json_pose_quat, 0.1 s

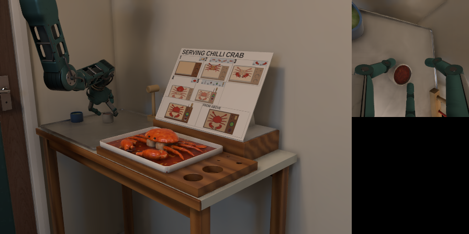R 401 347 61, 48 46 -75, 87 -36 33, 74, tips 0 -46 152, 39 23 153, -39 23 153. Base. Camera -120 -1235 434, 47 85 -25, 87 -49 -2
{"arm": {"position": [0.401, 0.347, 0.061], "rotation": [0.044, -0.746, -0.562, -0.354], "gripper": 0.074, "thumb": [0.000, -0.046, 0.152], "index": [0.039, 0.023, 0.153], "middle": [-0.039, 0.023, 0.153]}, "base": [0.000, 0.000, 0.000]}

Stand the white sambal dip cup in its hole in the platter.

{"arm": {"position": [0.401, 0.347, 0.056], "gripper": 0.075, "index": [0.040, 0.023, 0.153], "middle": [-0.039, 0.023, 0.152]}}
